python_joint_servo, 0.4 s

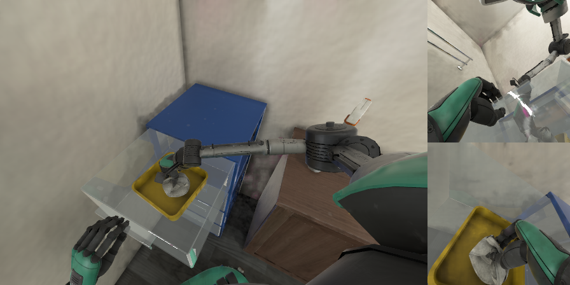R joints 61 41 -85 100 38 -48 48, 483 -58 96, -8 4 -100, 90 43 -5, 8, tips 16 31 125, 22 55 126, 4 54 127, -13 48 122, -28 49 109. L joints -17 36 -25 97 -1 62 23, 334 93 180, 62 -77 -13, -9 10 -99, 16, tips 15 -37 124, 21 -68 125, 4 -69 125, -13 -69 122, -28 -67 109. Torso joints 267. Base. Head -25 41. Camera 119 -36 656, 61 -32 -72, -42 -91 4
right.servo_j([1.059, 0.713, -1.492, 1.742, 0.664, -0.844, 0.836])
right.gripper.move(0.008)
right.move_thumb(0.016, 0.031, 0.125)
right.move_index(0.022, 0.055, 0.126)
right.move_middle(0.004, 0.054, 0.127)
right.move_ring(-0.013, 0.048, 0.122)
right.move_little(-0.028, 0.049, 0.109)
left.servo_j([-0.300, 0.625, -0.435, 1.691, -0.013, 1.089, 0.397])
left.gripper.move(0.016)
left.move_thumb(0.015, -0.037, 0.124)
left.move_index(0.021, -0.068, 0.125)
left.move_middle(0.004, -0.069, 0.125)
left.move_ring(-0.013, -0.069, 0.122)
left.move_little(-0.028, -0.067, 0.109)
torso.move(0.267)
base.move(0.000, 0.000, 0.000)
head.move(-0.439, 0.719)

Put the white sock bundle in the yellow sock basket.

right.servo_j([0.998, 0.613, -1.515, 1.547, 0.613, -0.730, 0.822])
right.gripper.move(0.000)
right.move_thumb(0.017, 0.053, 0.118)
right.move_index(0.021, 0.043, 0.121)
right.move_middle(0.005, 0.045, 0.122)
left.servo_j([-0.303, 0.630, -0.435, 1.698, -0.010, 1.076, 0.405])
left.gripper.move(0.002)
left.move_thumb(0.019, -0.075, 0.102)
left.move_index(0.020, -0.047, 0.117)
left.move_middle(0.004, -0.058, 0.122)
left.move_ring(-0.012, -0.062, 0.120)
left.move_little(-0.027, -0.064, 0.108)
